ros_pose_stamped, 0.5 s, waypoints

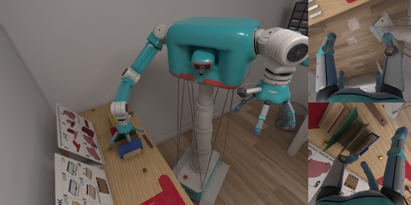R 513 -226 144, 1 -1 -100, 46 89 -1, 12, tips 0 -13 123, 92 0 112, 0 13 123, -96 0 109. L 410 336 472, 0 0 -100, 0 -100 0, 126, tips 0 73 123, 73 0 123, 0 -73 123, -73 0 123. Base. Camera 901 337 851, -61 -53 -59, -59 80 -11
right_pose: {position: {x: 0.5126, y: -0.2256, z: 0.1445}, orientation: {x: 0.234, y: 0.972, z: -0.004, w: 0.004}}
right_gripper: {position: 0.0118}
right_thumb: {thumb_x: 0.0000, thumb_y: -0.0126, thumb_z: 0.1233}
right_index: {index_x: 0.0922, index_y: 0.0000, index_z: 0.1120}
right_middle: {middle_x: 0.0000, middle_y: 0.0126, middle_z: 0.1233}
right_ring: {ring_x: -0.0959, ring_y: 0.0000, ring_z: 0.1086}
left_pose: {position: {x: 0.4101, y: 0.3358, z: 0.4720}, orientation: {x: 1.000, y: 0.000, z: -0.001, w: 0.000}}
left_gripper: {position: 0.1261}
left_thumb: {thumb_x: 0.0000, thumb_y: 0.0727, thumb_z: 0.1231}
left_index: {index_x: 0.0728, index_y: 0.0000, index_z: 0.1231}
left_middle: {middle_x: 0.0000, middle_y: -0.0728, middle_z: 0.1231}
left_ring: {ring_x: -0.0728, ring_y: 0.0000, ring_z: 0.1231}
base: {forward: 0.0000, left: 0.0000, turn_left: 0.000}

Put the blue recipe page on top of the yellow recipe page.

right_pose: {position: {x: 0.5116, y: -0.2252, z: 0.1042}, orientation: {x: 0.235, y: 0.972, z: 0.000, w: 0.000}}
right_gripper: {position: 0.0027}
right_thumb: {thumb_x: 0.0000, thumb_y: -0.0066, thumb_z: 0.1234}
right_index: {index_x: 0.0961, index_y: 0.0000, index_z: 0.1081}
right_middle: {middle_x: 0.0000, middle_y: 0.0076, middle_z: 0.1233}
